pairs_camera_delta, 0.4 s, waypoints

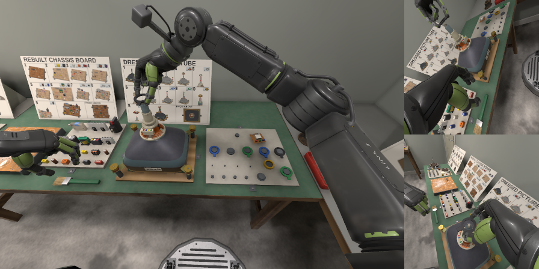R -169 -110 428, -36 84 40, -69 -53 49, 24, tips 16 19 125, 15 72 126, 6 45 63, -10 43 56, -22 41 51. L -379 84 408, -1 67 74, -73 50 -46, 41, tips 15 -19 124, 24 -75 125, 7 -75 125, -10 -40 66, -22 -40 59. Base. Head 2 47. Camera 526, 0 -68 -73

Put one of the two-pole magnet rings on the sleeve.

R: position x=-2 y=+17 z=+22 rotation rx=-0.8 ry=-0.4 rz=-1.0 grip=-15 thumb thumb_x=+1 thumb_y=+11 thumb_z=-2 index index_x=+1 index_y=-12 index_z=-2 middle middle_x=+0 middle_y=-1 middle_z=+1 ring ring_x=-1 ring_y=+0 ring_z=+0 little little_x=+1 little_y=-1 little_z=+1 | L: position x=+0 y=+0 z=+0 thumb thumb_x=+0 thumb_y=+0 thumb_z=+0 index index_x=+0 index_y=+0 index_z=+0 middle middle_x=+0 middle_y=+0 middle_z=+0 ring ring_x=+0 ring_y=+0 ring_z=+0 little little_x=+0 little_y=+0 little_z=+0 | base forward=+0 left=+0 turn_left=+0.0
